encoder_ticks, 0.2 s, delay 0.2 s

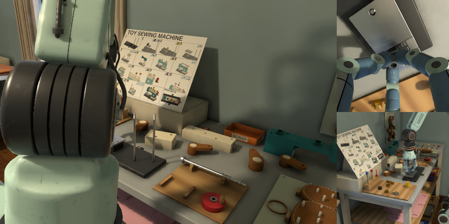R joints -44 32 109 -9 35 -68, 315 327 60, -2 -1 -100, -49 87 0, 9, tips 0 -10 146, 11 5 146, -13 7 147. Torso joints 271. Base. Camera -208 -283 435, 76 53 -37, 58 -81 5
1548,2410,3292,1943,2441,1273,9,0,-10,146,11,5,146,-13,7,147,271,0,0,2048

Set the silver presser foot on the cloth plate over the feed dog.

1555,2404,3304,1959,2422,1213,0,0,-6,143,4,3,143,-6,2,143,271,0,0,2048
